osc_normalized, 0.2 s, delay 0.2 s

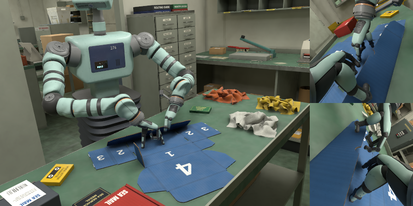R 513 -20 12, 9 -3 -100, 37 93 1, 49, tips 3 -2 105, 10 82 106, 5 37 58. L 478 68 36, -19 -23 -95, -76 65 -1, 30, tips 10 -8 91, 13 -65 92, 5 -36 62. Base. Camera 1354 -488 510, -82 48 -32, 52 85 -7

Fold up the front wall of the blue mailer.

[-0.001, 0.003, 0.000, 0.000, 0.000, 0.000, -0.29, 0.000, 0.000, 0.000, 0.000, 0.000, 0.000, 0.000, 0.000, 0.000, -0.119, -0.024, 0.016, 0.000, 0.000, 0.000, 0.39, 0.012, -0.010, -0.003, 0.000, 0.000, 0.000, 0.000, 0.000, 0.000, 0.000, 0.000, 0.000]
